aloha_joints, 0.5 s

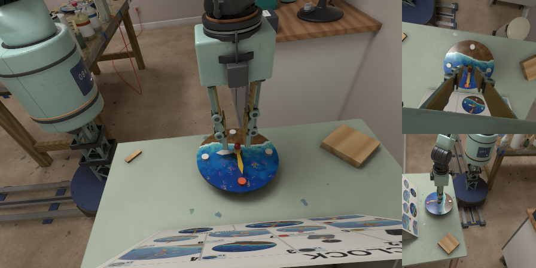R joints 36 47 100 0 32 54, 682 -476 115, 2 -1 -100, 100 0 2, 38. Torso joints 231. Camera 631 -841 493, -5 71 -70, 99 -3 -11
[0.632, 0.813, 1.749, 0.003, 0.554, 0.937, 0.21, 0.231]

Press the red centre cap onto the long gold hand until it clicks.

[0.631, 0.611, 2.074, 0.010, 0.177, 0.930, 0.68, 0.231]
